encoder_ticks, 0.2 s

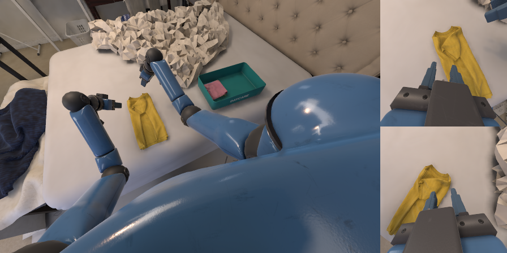R joints -8 45 74 15 -90 -27, 747 -62 186, 42 32 -85, 62 -78 1, 36. L joints -1 28 104 17 -100 -25, 651 137 186, 49 -31 -82, -55 -83 -2, 36. Torso joints 510. Base. Camera 88 -29 733, 42 -22 -88, -45 -89 0
1956,2556,2886,2219,1029,1745,36,2033,2361,3233,2246,910,1769,36,510,0,0,2048

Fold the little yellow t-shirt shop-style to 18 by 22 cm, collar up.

1960,2589,2836,2239,1046,1699,36,2041,2417,3148,2278,933,1709,36,510,0,0,2048
